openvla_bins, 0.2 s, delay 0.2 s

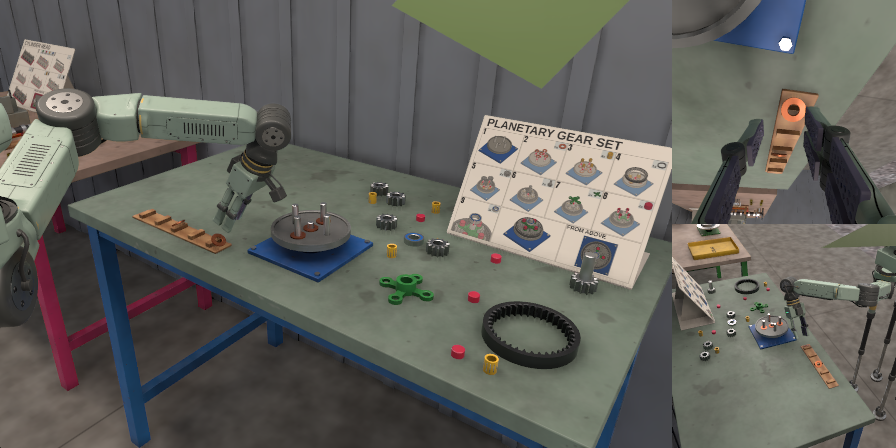R -226 -18 1224, -43 68 59, -46 39 -80, 41. Base. Camera 600, 1 -90 -44

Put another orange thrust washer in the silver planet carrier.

125 135 131 129 133 134 87 128 128 128
